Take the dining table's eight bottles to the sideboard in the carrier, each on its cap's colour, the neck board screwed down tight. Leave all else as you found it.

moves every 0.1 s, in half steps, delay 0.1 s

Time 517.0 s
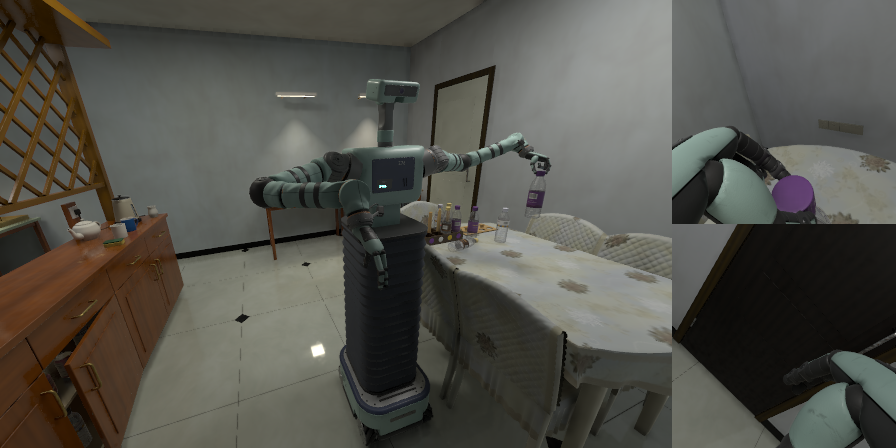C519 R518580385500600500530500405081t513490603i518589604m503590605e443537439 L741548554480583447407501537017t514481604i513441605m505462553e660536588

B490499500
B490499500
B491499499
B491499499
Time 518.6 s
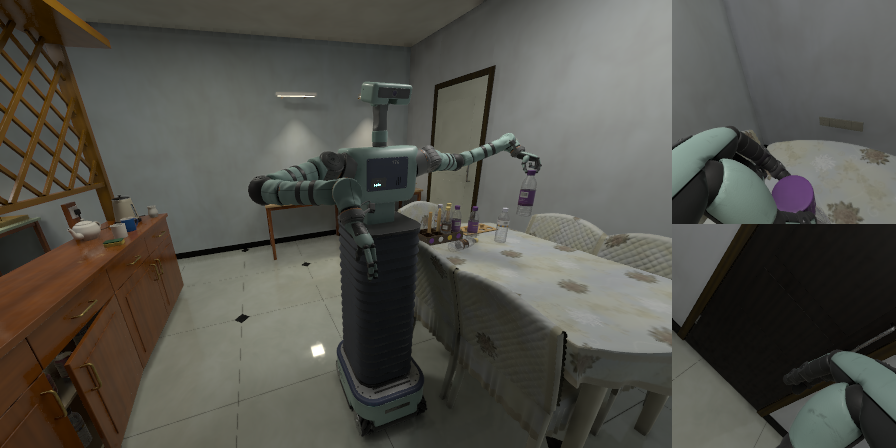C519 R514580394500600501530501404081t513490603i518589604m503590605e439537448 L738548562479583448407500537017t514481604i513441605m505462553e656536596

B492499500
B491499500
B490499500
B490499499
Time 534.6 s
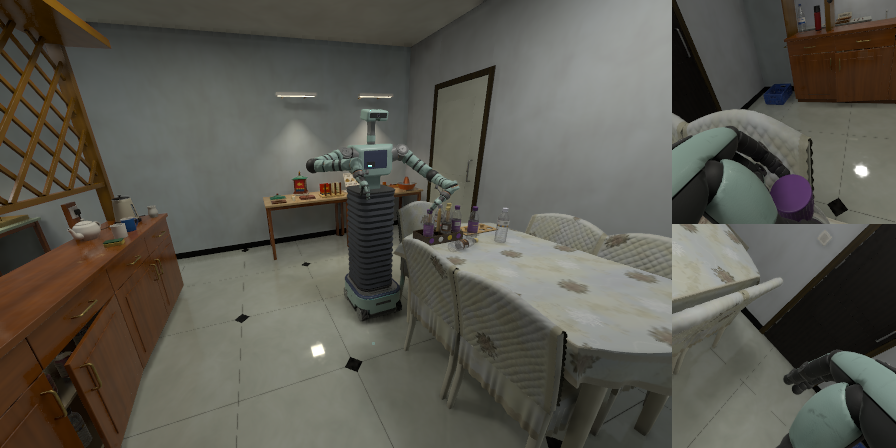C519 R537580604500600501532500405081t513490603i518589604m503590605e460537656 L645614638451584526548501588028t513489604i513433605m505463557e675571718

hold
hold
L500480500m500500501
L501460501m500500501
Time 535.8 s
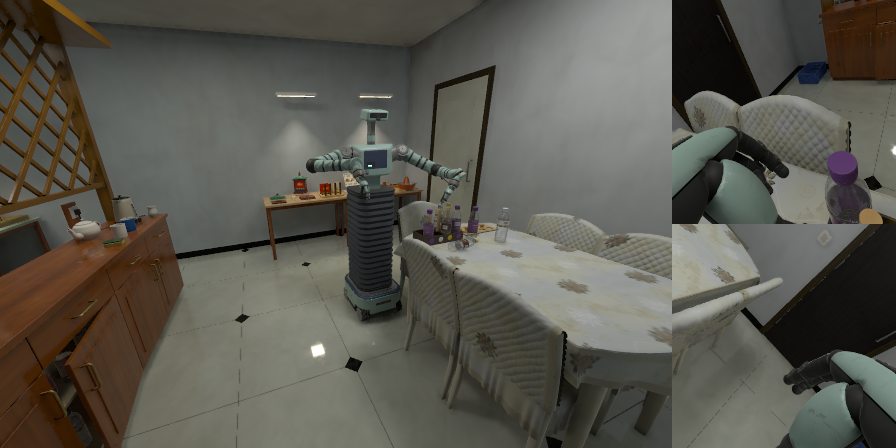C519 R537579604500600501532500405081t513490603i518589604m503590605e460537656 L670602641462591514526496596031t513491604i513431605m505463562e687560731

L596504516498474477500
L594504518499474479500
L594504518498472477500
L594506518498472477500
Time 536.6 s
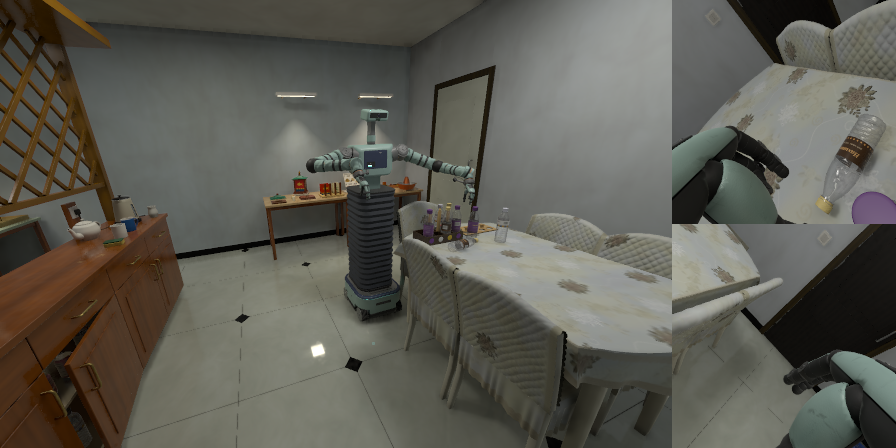C519 R537579604500600500532500405081t513490603i518589604m503590605e460537656 L711605648489599502486496599031t513491604i513431605m505463562e691556739

L555502511499484484500
L535500508499488490500
L517498503
hold
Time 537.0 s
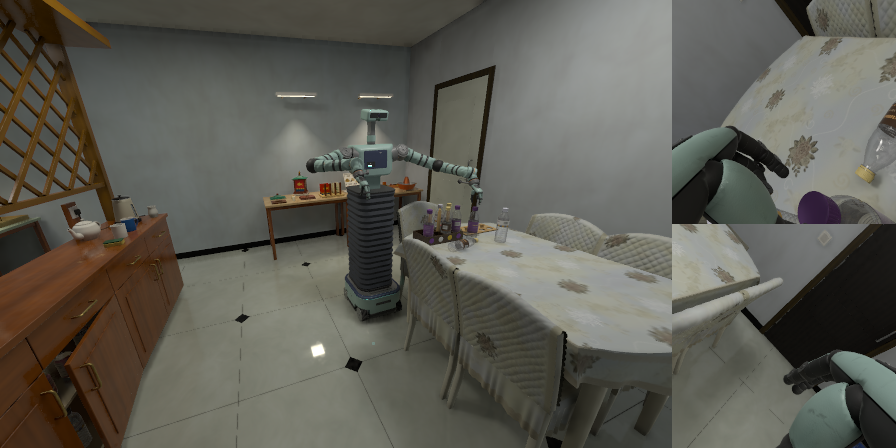C519 R537579604500600501532500405081t513490603i518589604m503590605e460537656 L725606650499600500472499596031t513491604i513431605m505463562e692555739

hold
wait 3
L497498503
hold
hold
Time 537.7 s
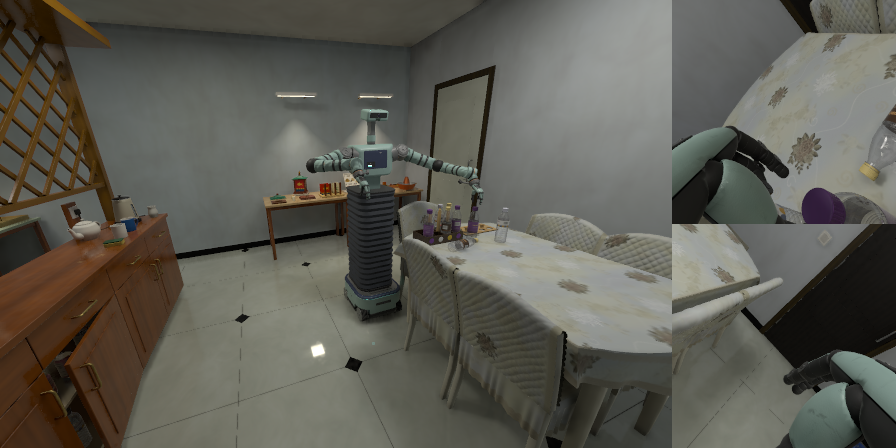C519 R537579604500600500532500405081t513490603i518589604m503590605e460537656 L725607650499600500472499596031t513491604i513431605m505463562e692555739

hold
L497508503
L497518503
L497526503
L497532503
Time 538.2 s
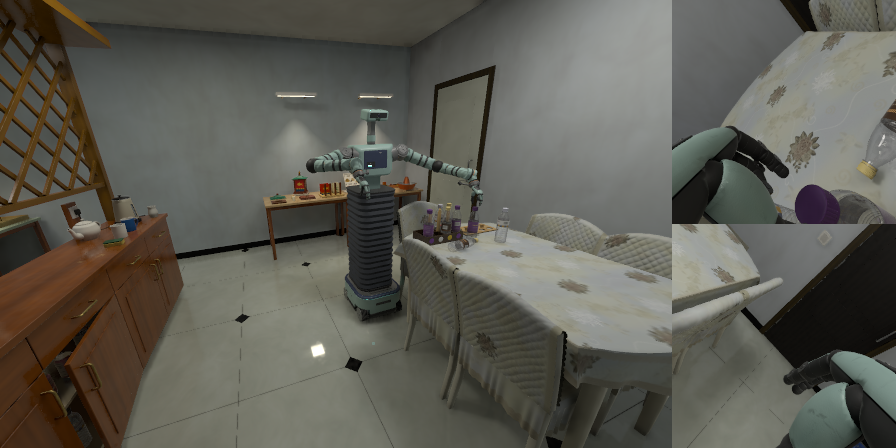C519 R537579604500600500532500405081t513490603i518589604m503590605e460537656 L725610650500600500472500596031t513491604i513431605m505463562e691556739

L499526501
L499518501
L499508501
L499500501
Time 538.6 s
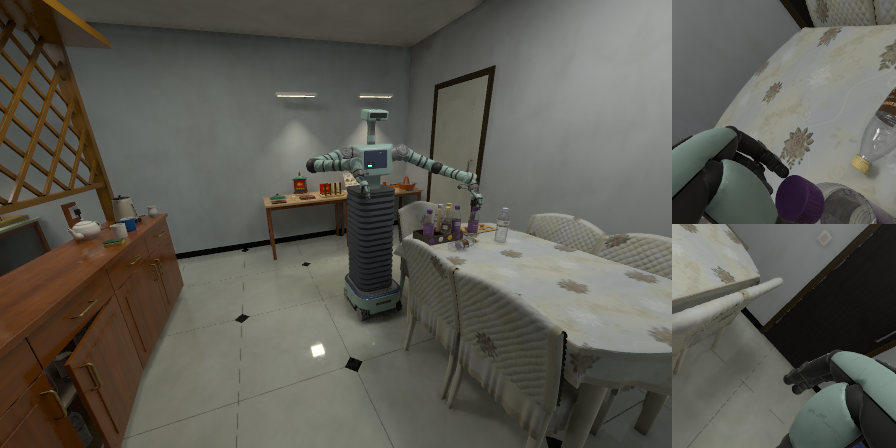C519 R537579604500600501532500405081t513490603i518589604m503590605e460537656 L725616650499600500472499596031t513491604i513431605m505463562e690559738

hold
Lt500496500i500503500
Lt500494500i500505500
hold
Lt500496500i500505500
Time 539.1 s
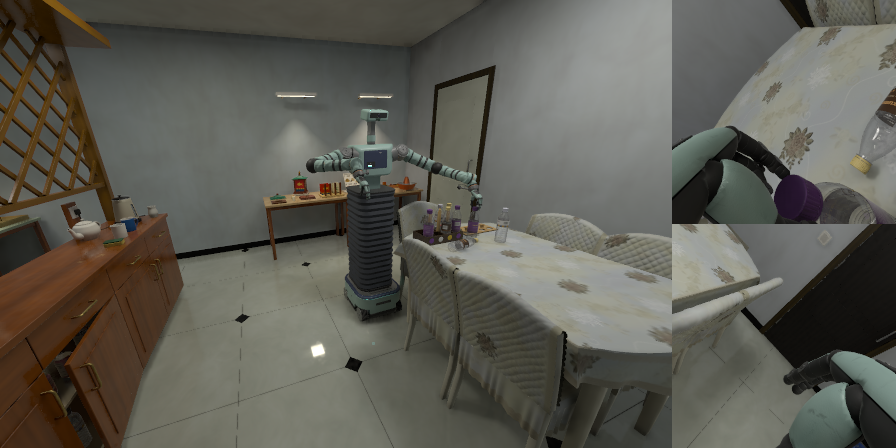C519 R537579604500600500532500405081t513490603i518589604m503590605e460537656 L725616650499600500472499596026t513487604i513434605m505463562e690559738

Lt500496500i500505500
hold
Lt500497500i500504500
Lt499496500i499504500
Lt500501500i499500500
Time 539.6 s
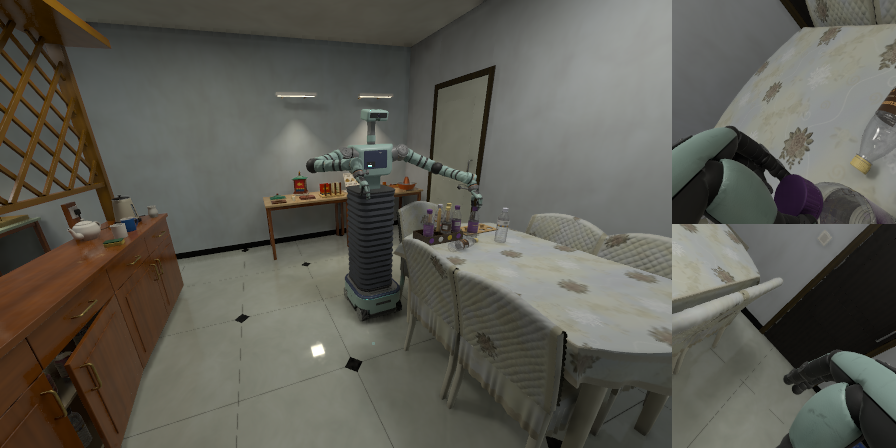C519 R537579604500600501532500405081t513490603i518589604m503590605e460537656 L725616650499600500472499596019t513483604i513439605m505463562e690559738

Lt500497499i500504499m500500499
Lt501492498i502509498m500500497
Lt501488498i502512498
Lm500500497
Lt501488498i501511497m500500497
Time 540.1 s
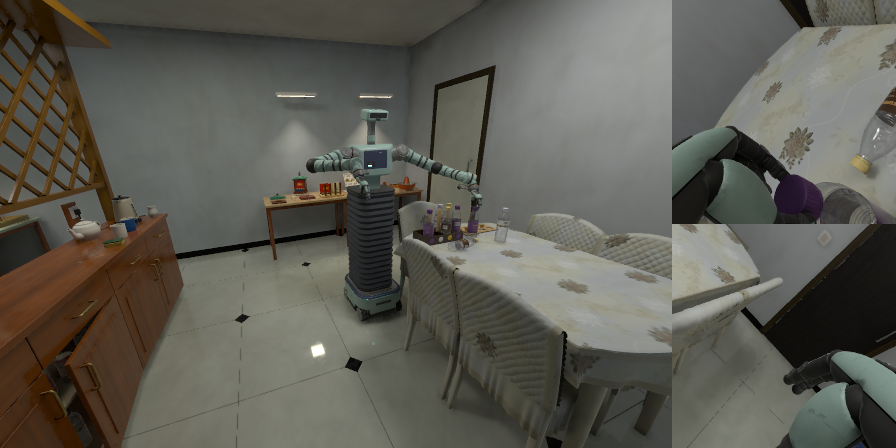C519 R537579604500600501532500405081t513490603i518589604m503590605e460537656 L725616650499600500472499596017t513482604i513441605m505463560e690559738

Li501512497
Lm500500497
Li501511497
L497494503
L497478503500504500500m500500498
L499458501500506500500
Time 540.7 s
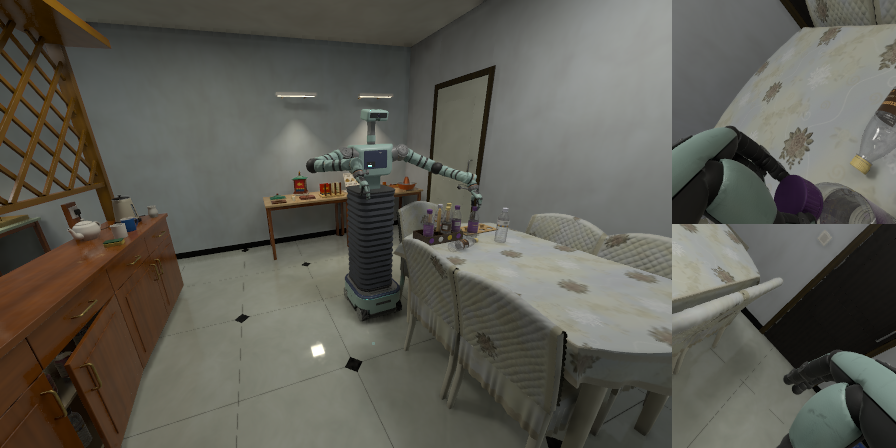C519 R537579604500600501532500405081t513490603i518589604m503590605e460537656 L725616650499600500472499596017t513482604i513442605m505463556e690559738

L499432501500510500500
L499412501499514499500m500499498
L497400503500518500500
L497394503500518500500
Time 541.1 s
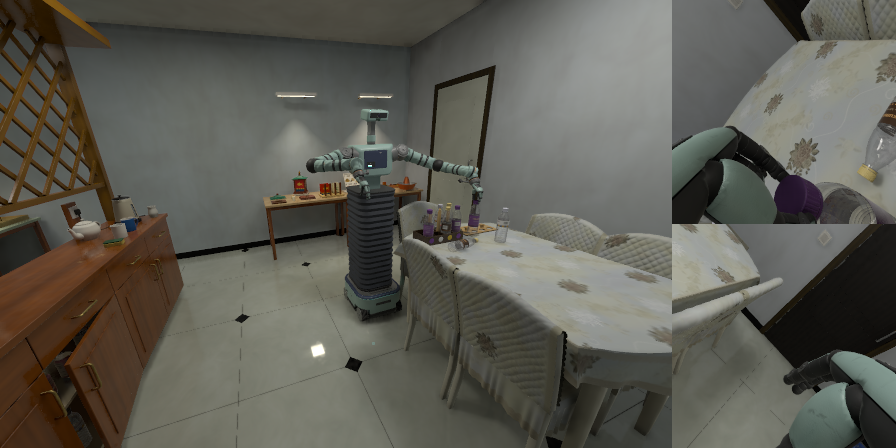C519 R537579604500600501532500405081t513490603i518589604m503590605e460537656 L725600650500600500481500598017t513482604i513442605m505463553e693551740

L497392500500518500500
L497392500500518500500
L499392501499518501500
L497392503499520501500
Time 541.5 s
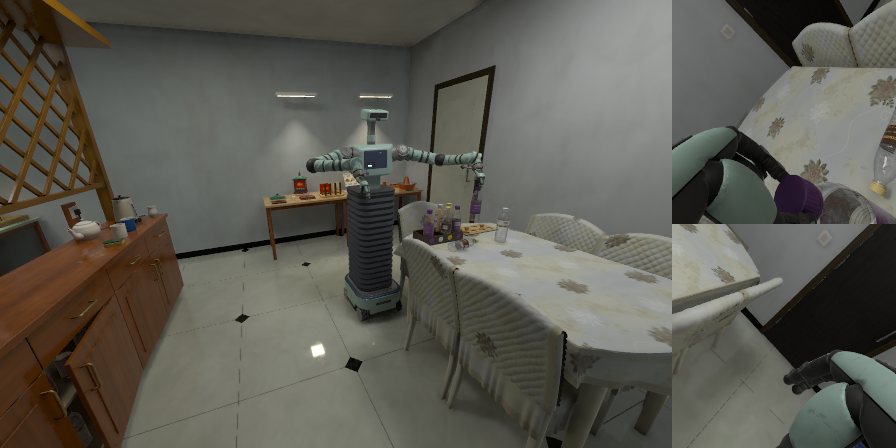C519 R537579604500600500532500405081t513490603i518589604m503590605e460537656 L725579650501600500493500600017t513482604i513442605m505462553e695543739

L487394504500522500500
L476396507500524500500
L459406509500528500500
L439420511501532501500
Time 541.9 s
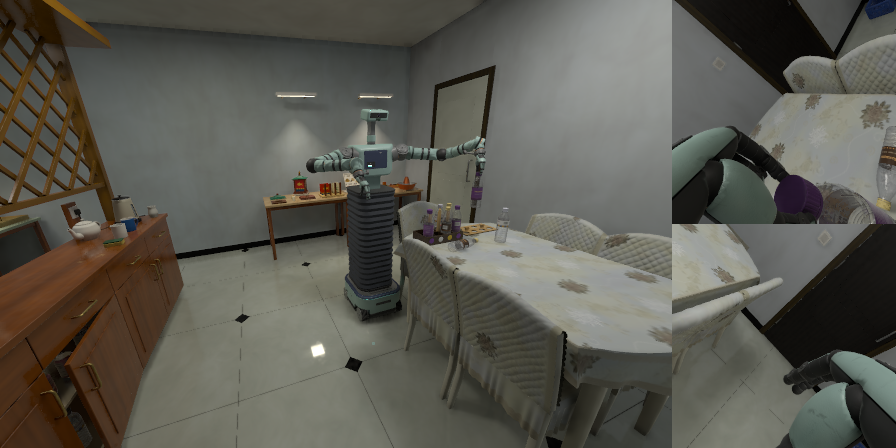C519 R537579604500600500532500405081t513490603i518589604m503590605e460537656 L722556650500600499510501599017t513482604i513442605m505462553e696533736

L420444515501534501500
L406466518500536500500
L399488519500534500500
L396502519500532503500
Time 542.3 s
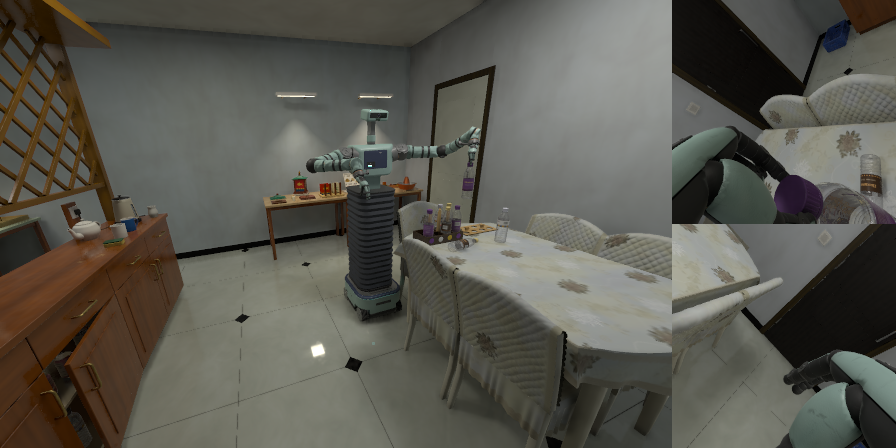C519 R537579604500600501532500405081t513490603i518589604m503590605e460537656 L703543653501600499538500592017t513482604i513442605m505462553e697528739

L396512519500532503500
L393516519501532501500
L393518519501530501500
L395520517501530504500
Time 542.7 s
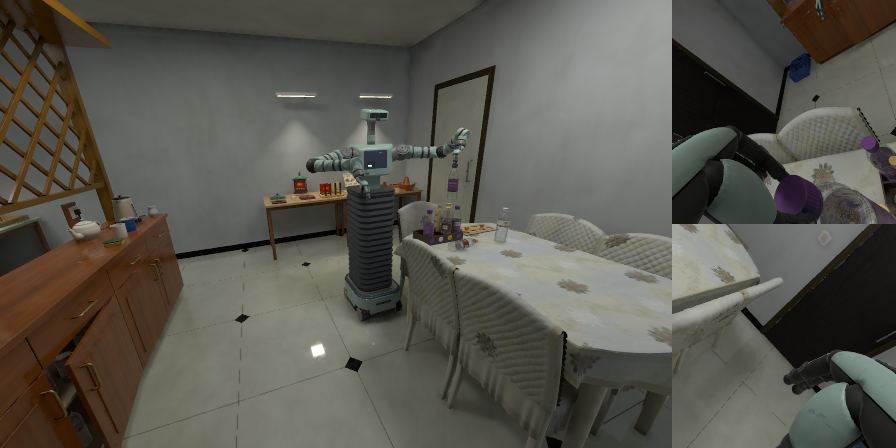C519 R537579604500600501532500405081t513490603i518589604m503590605e460537656 L683546657502600499557499582017t513482604i513442605m505462553e697530741

L401532517501530504500
L410546516500526503500e493542484
L432564513500520503500e492554491
L457578507501512501500e490558498
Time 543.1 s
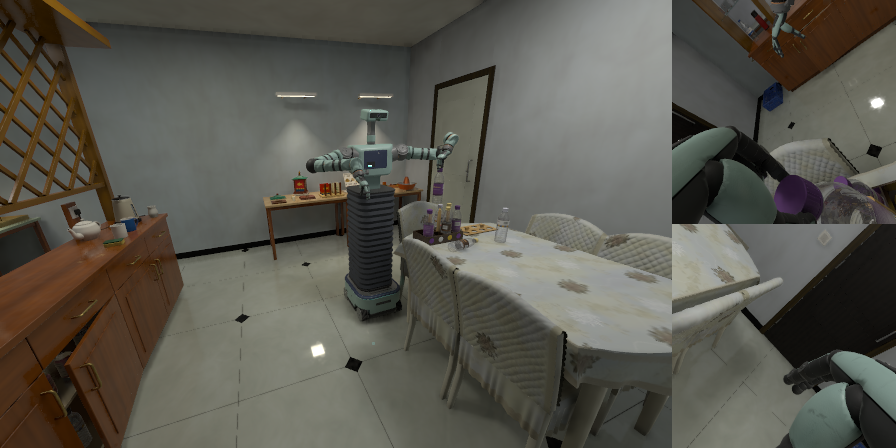C519 R537580604500600501532500405081t513490603i518589604m503590605e460537656 L660555660501600500575500567017t513482604i513442605m505462553e696539739

L480584505500506500500
L493586504
L497584503
L500584503
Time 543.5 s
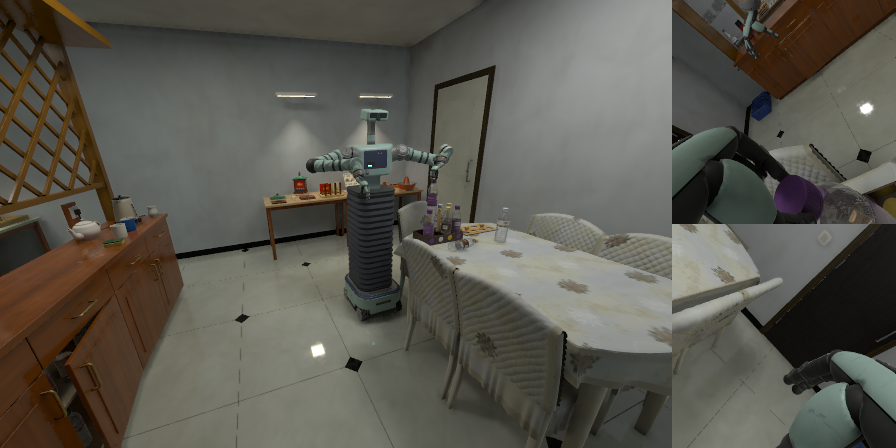C519 R537580604500600501532500405081t513490603i518589604m503590605e460537656 L656572661501600500577500563017t513482604i513442605m505462553e694548741

L500582503
L499574501
L497556503
L499538501e487530504
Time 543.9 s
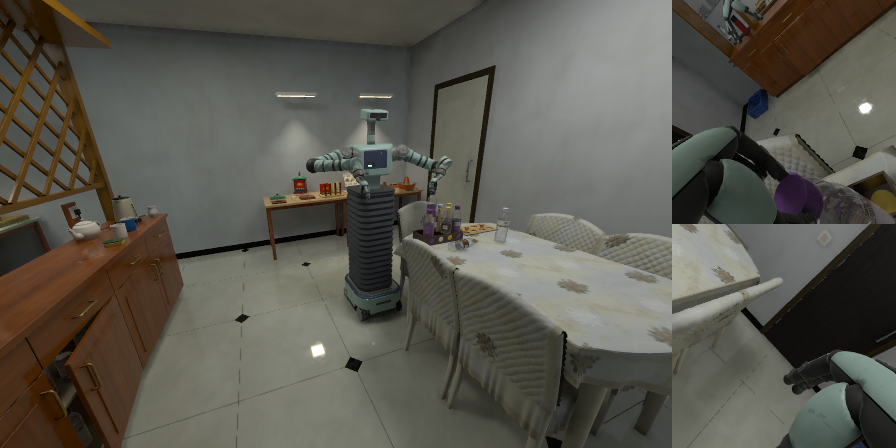C519 R537579604500600501532500405081t513490603i518589604m503590605e460537656 L657590661500600500577500563017t513482604i513442605m505462553e691559743

L499518501
hold
hold
L500496503
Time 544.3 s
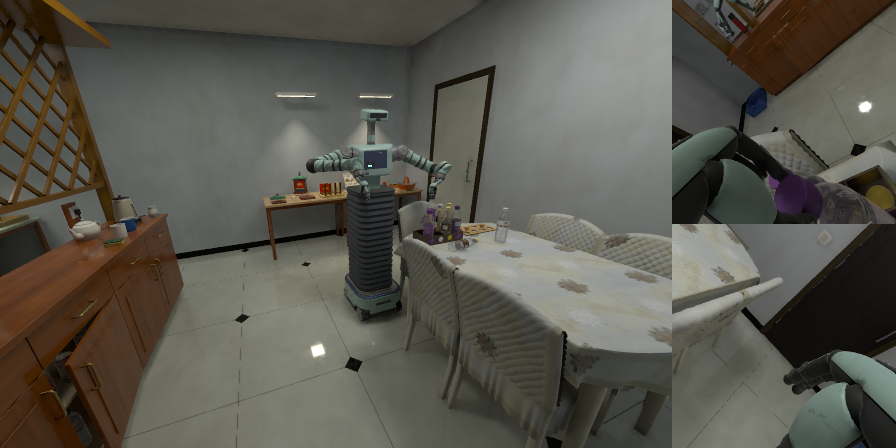C519 R537580604500600501532500405081t513490603i518589604m503590605e460537656 L656596661500600500577500563017t513482604i513442605m505462553e689563744

hold
hold
L500498503
hold
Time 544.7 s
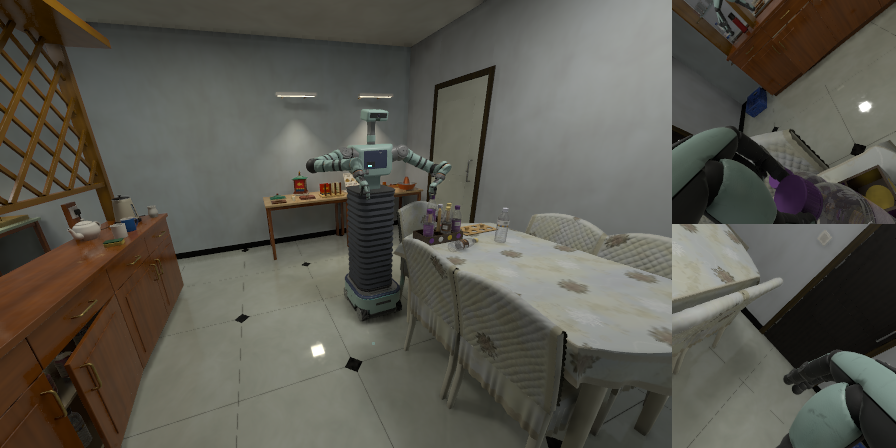C519 R537579604500600501532500405081t513490603i518589604m503590605e460537656 L656596661501600500577500563017t513482604i513442605m505462553e689563744

hold
Lt500488498
hold
hold
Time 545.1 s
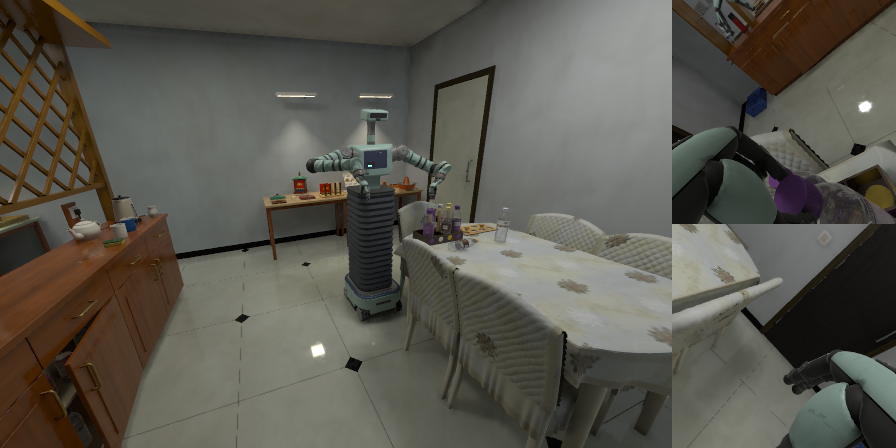C519 R537580604500600501532500405081t513490603i518589604m503590605e460537656 L657596661501600500577500563017t513482604i513442605m505462553e689563744

hold
L500508503
L499520501501500501500
L499524501
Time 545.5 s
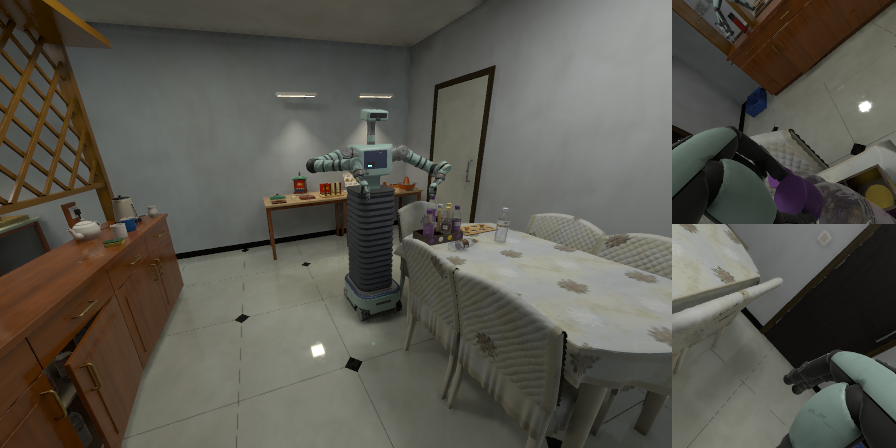C519 R537579604500600501532500405081t513490603i518589604m503590605e460537656 L657597661501600500577500563017t513482604i513442605m505462553e689563744

L500524500501500499500
L499528501
L499532501
L500536503
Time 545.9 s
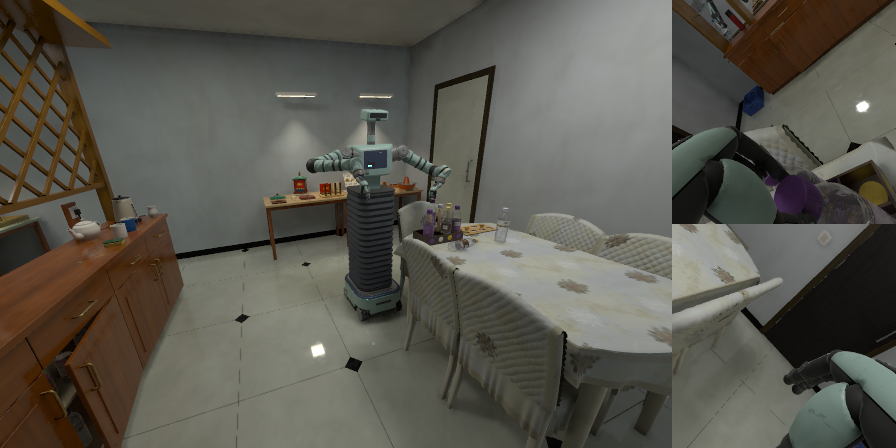C519 R537580604500600501532500405081t513490603i518589604m503590605e460537656 L656604661500600501577499563017t513482604i513442605m505462553e687566744

L500538503
L499532501
L497524503
L500512503
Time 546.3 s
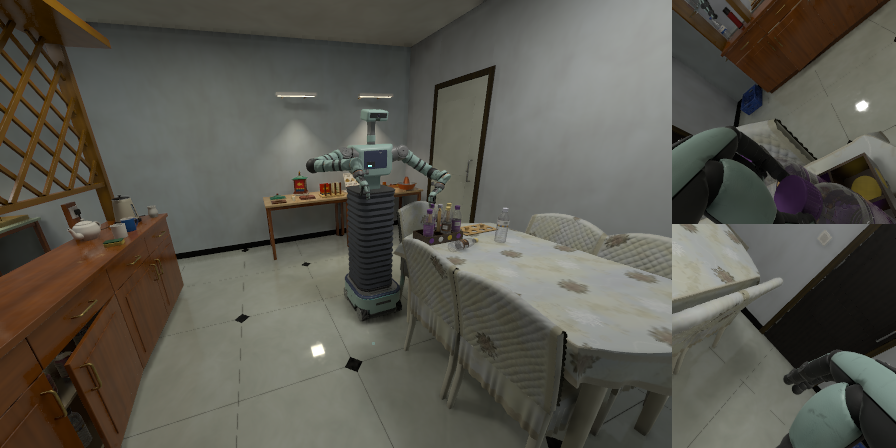C519 R537579604500600501532500405081t513490603i518589604m503590605e460537656 L656612661500600501577499563017t513482604i513442605m505462553e685570745

Lt500491498i501508498
Lt500497500i500503500
Lt500501500i500499500
Lt500501500i500499500
Lt500502500i500498500
Lt500502500i500498500
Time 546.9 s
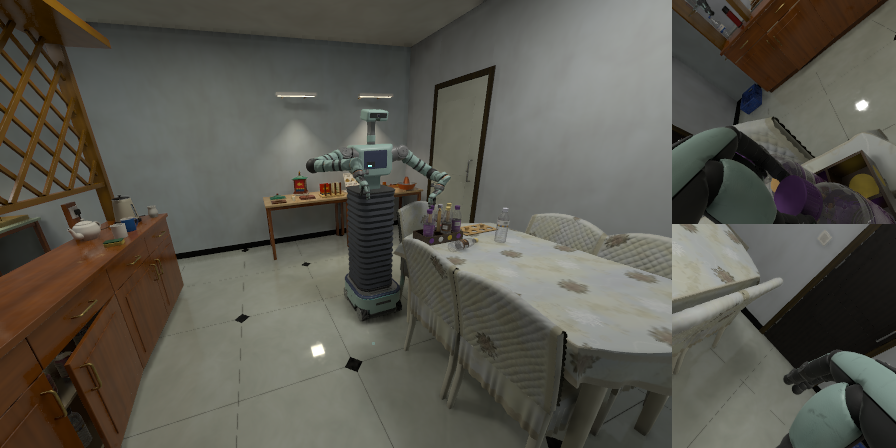C519 R537580604500600501532500405081t513490603i518589604m503590605e460537656 L657614661501600501577499564020t512484605i513439605m505462553e684571745

Lt500506500i500495500m500500501
Li500494500m500501505
Li500495500m500502506
Lm500501506
Lm500500505
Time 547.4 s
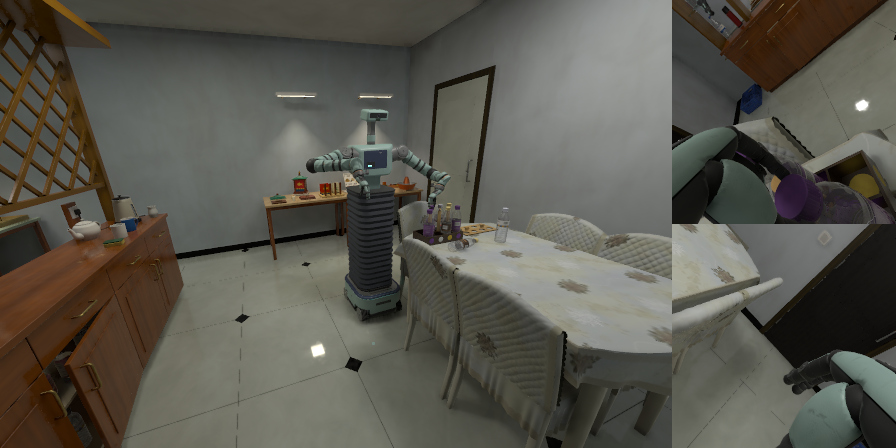C519 R537580604500600501532500405081t513490603i518589604m503590605e460537656 L657614661501600501577499564028t512489605i513434605m505463557e684571745

hold
Lm500500502
Lm500500501
Lm500500501
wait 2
L499480501
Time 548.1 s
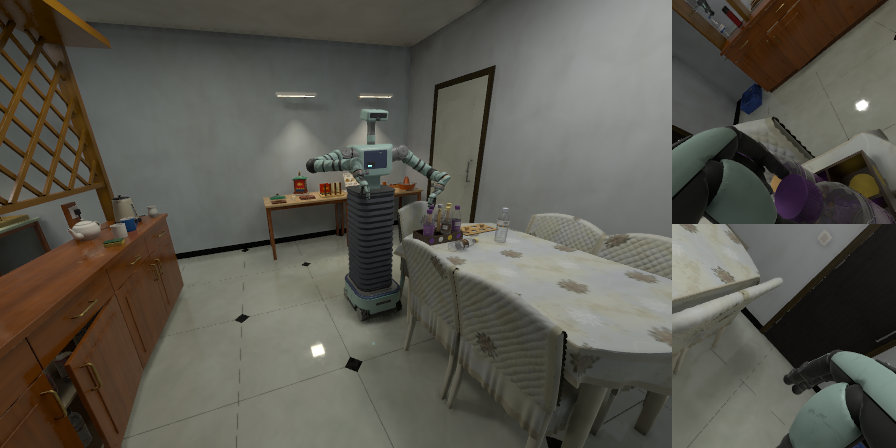C519 R537580604500600501532500405081t513490603i518589604m503590605e460537656 L657614661501600501577499564029t512490605i512433605m505464562e684571745

L500460503
L501440501e514476495
L506424500500496503500
L521424496503488509500
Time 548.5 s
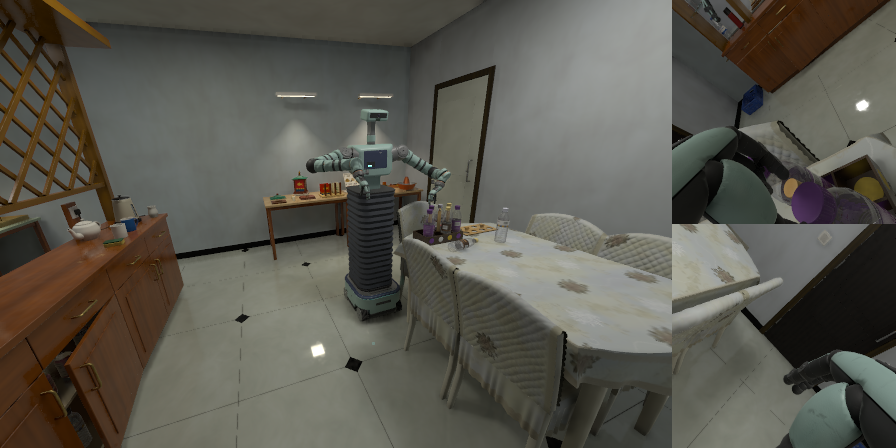C519 R537579604500600501532500405081t513490603i518589604m503590605e460537656 L657606661501600501577499564029t512490605i512433605m505464562e686568745

L536434491504480516500
L546452487504476518500
L550468486504474521500
L553478486504472521500
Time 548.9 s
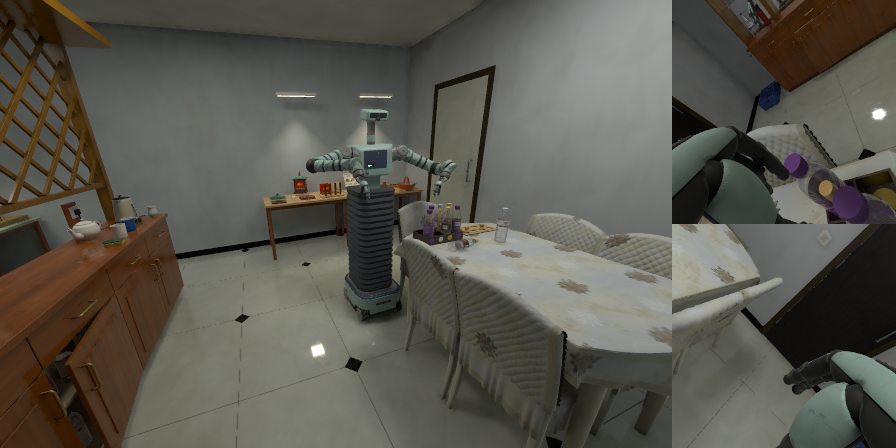C519 R537580604500600501532500405081t513490603i518589604m503590605e460537656 L663592658490600503568505573029t512490605i512433605m505464562e690560744

L553482486505470520500
L550482486505470520500
L550482486504472518500
L550482486504472518500
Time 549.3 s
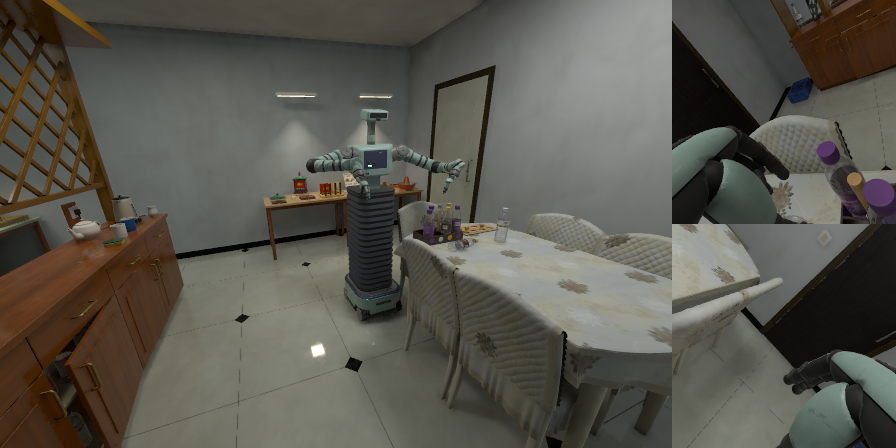C519 R537579604500600500532500405081t513490603i518589604m503590605e460537656 L675588655473596502548511587029t512490605i512433605m505464562e691558744

L551484487504472521500
L551484487504472521500
L550482488504472518500
L548482487504470518500
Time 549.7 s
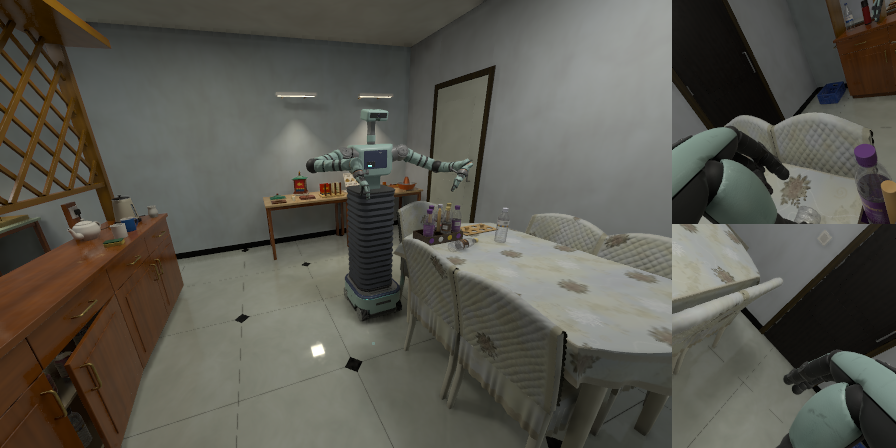C519 R537579604500600500532500405081t513490603i518589604m503590605e460537656 L686585651458591498527514595029t512490605i512433605m505464562e692557743

L548484487505470520500
L548482487505472520500
L550482488504472518500
L548482487504472518500
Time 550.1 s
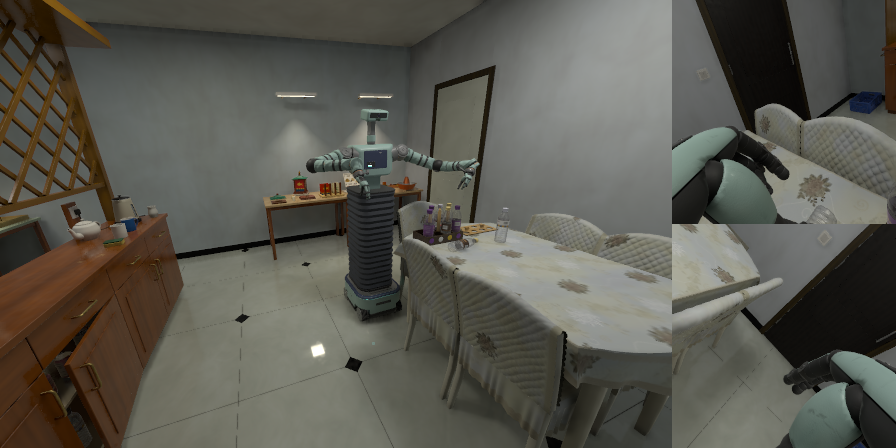C519 R537579604500600500532500405081t513490603i518589604m503590605e460537656 L697581648445583491503513599029t512490605i512433605m505464562e692555740

L548484487504470518500
L548482487504470518500
L548482490505472520500
L547482488504472521500
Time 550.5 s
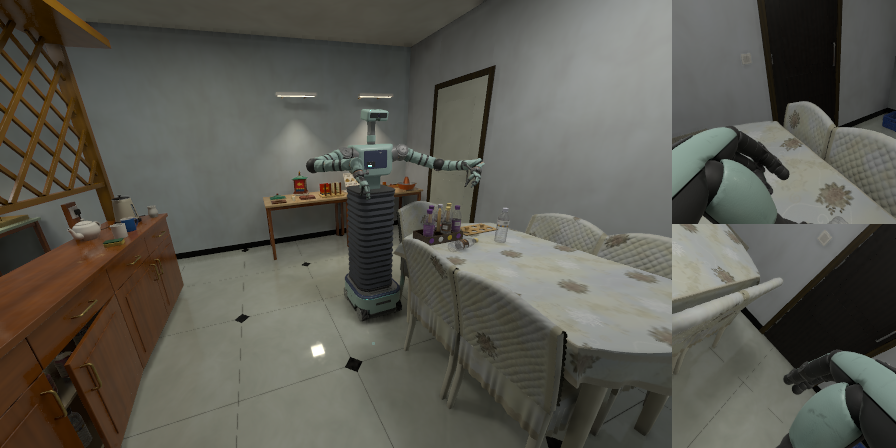C519 R537579604500600500532500405081t513490603i518589604m503590605e460537656 L708578644436574480479508597029t512490605i512433605m505464562e692552737

L543484487504474518500
L533488491504478513500
L523490495503484509500
L511492500
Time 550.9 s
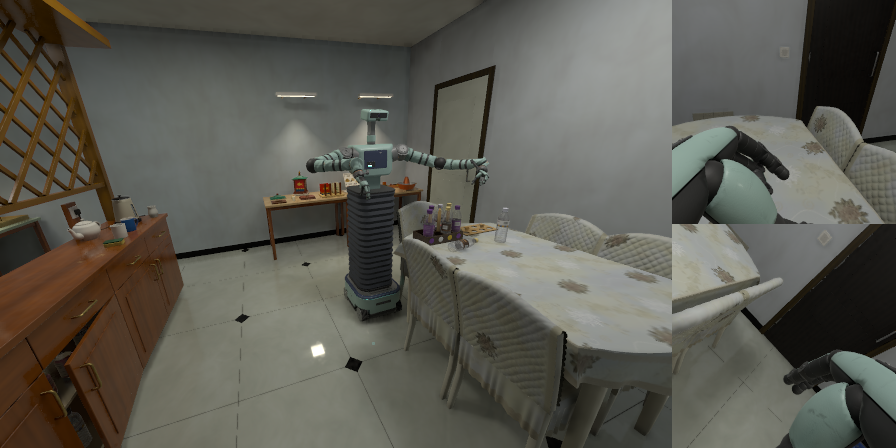C519 R537580604500600501532500405081t513490603i518589604m503590605e460537656 L718574641431565469459500591029t512490605i512433605m505464562e692549731

L501496501
hold
hold
hold
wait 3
